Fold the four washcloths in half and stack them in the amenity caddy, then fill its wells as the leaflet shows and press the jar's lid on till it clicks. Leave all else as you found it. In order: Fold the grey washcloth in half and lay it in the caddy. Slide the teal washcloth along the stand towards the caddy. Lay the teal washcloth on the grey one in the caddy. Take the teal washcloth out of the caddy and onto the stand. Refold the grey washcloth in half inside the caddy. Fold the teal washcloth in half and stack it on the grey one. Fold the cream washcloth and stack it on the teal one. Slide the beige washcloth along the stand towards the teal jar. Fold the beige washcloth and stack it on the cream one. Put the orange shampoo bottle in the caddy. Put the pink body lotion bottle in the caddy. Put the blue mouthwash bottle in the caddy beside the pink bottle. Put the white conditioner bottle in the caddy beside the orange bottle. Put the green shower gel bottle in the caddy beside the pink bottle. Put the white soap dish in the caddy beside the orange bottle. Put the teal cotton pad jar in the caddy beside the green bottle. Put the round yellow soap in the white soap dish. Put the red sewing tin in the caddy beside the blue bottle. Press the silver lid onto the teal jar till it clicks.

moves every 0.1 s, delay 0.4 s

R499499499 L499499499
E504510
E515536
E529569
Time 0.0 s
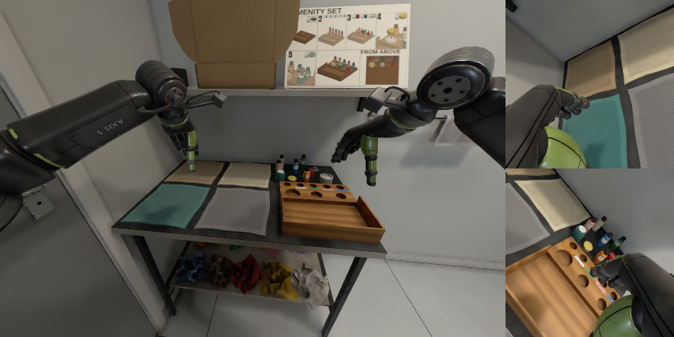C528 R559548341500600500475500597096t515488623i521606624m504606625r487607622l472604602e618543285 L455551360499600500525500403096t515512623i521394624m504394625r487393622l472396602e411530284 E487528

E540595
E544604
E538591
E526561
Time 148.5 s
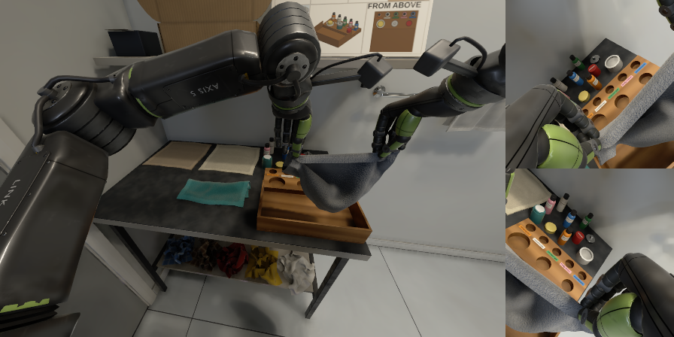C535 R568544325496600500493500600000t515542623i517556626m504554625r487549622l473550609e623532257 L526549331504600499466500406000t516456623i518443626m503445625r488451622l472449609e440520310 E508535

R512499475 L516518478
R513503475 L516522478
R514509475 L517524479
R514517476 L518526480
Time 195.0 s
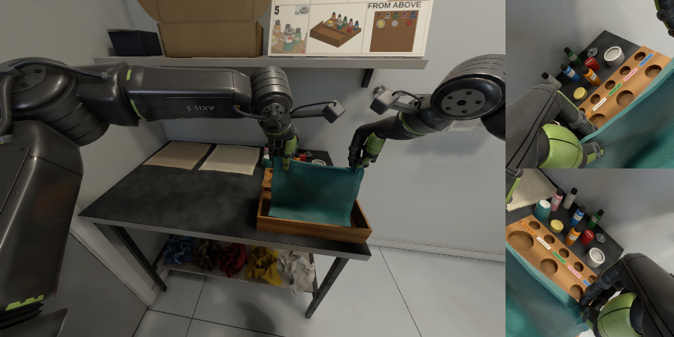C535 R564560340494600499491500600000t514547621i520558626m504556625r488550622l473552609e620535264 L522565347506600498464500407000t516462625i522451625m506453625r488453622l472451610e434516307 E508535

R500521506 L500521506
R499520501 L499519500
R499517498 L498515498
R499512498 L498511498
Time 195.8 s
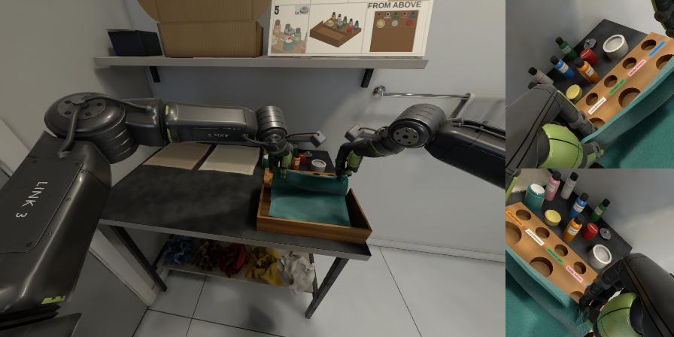C535 R565578351493600499491500600000t514547621i520557626m504556625r488550622l473552609e619542268 L523582357506600498464500407000t516462625i522451625m506453625r488453622l472451610e437525312 E508535

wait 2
R499498499500500499500
R499500497 L498500497499500500500
R498503494499500500500 L498502494
R498506489497500500500 L497505490498500501500
R497508484496500499500 L497508486497500502500
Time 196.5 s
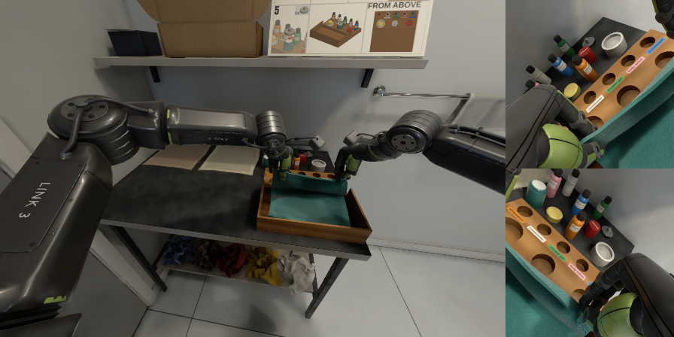C535 R565579351493600499491500600000t514546621i520557626m504556625r488550622l473552609e619542268 L523584357506600498464500407000t516462625i522451625m506453625r488453621l472451610e437525312 E508535

R496509482496500499500 L497509484496500501500
R496510482496499500500 L497509484496500501500
R496511482496499500500 L497509485496500502500
R496511482496500500500e503501495 L497509485496501502500
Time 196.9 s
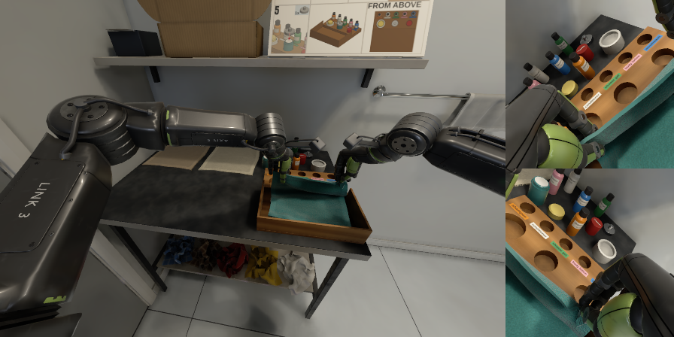C535 R565581348494600497491503600000t514546621i520558626m504556625r488550622l473552609e620543267 L523585354505600496464498407000t516462625i522451625m506453625r488453622l472451610e437525312 E508535

R497509484496500500500e503500495 L497508487497501501500
R497505488e502499496 L497505491498500501500
R498503493498500499500 L498503495498500500500
L499500498499500500500
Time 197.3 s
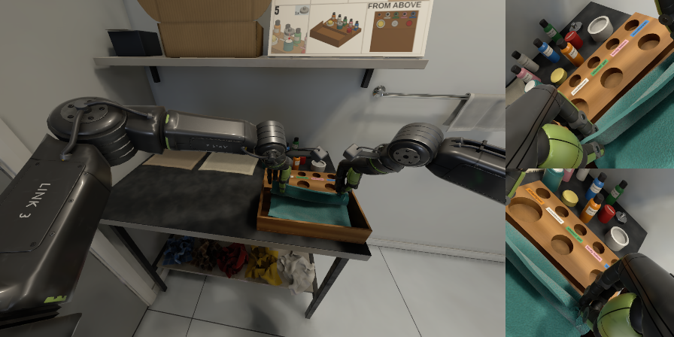C535 R564586340495599491491508599000t514546621i520558626m504556625r488550622l473552609e622544264 L522590348502599490464491407000t516462625i522451625m506453625r488453621l472451610e437526313 E508535

R499499499
hold
L499499499
hold
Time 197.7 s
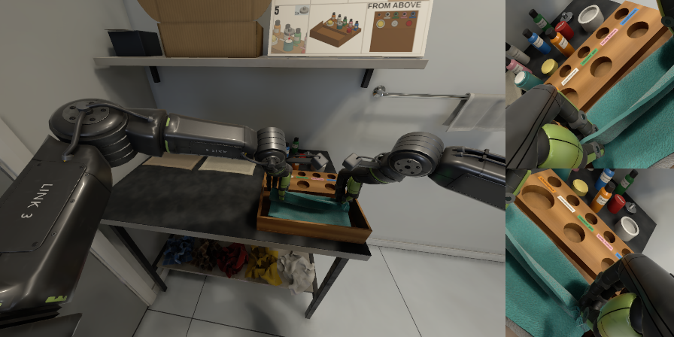C535 R563589335495599487491512599000t514546621i520558626m504556625r488550622l473552609e622544264 L521592344502599487464488408000t516462625i522451625m506453625r488453621l472451610e436527313 E508535

R499500498 L499501498
R498504496499500500500 L499503497499500500500e501499500
R498508493498500500500 L498507495498501501500e502500500
R498511491497500500500 L498510493497501501500
R498512490497499500500 L498511492497500501500
